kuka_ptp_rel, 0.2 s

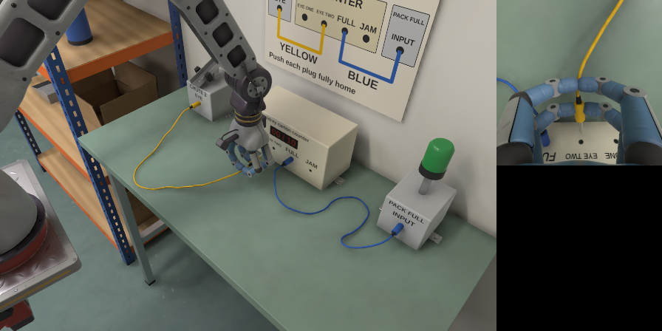R joints 7 42 109 0 29 -105, 798 -65 36, 0 0 -100, -13 99 0, 0, tips 18 -7 130, 18 5 130, -18 11 129, -18 -12 129. Torso joints 430. Camera 376 -625 693, 44 59 -68, 79 -61 -1

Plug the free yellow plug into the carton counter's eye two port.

PTP_REL {A1 -0.23, A2 0.43, A3 -0.90, A4 -0.01, A5 0.46, A6 0.94}
GRIP(0.2)
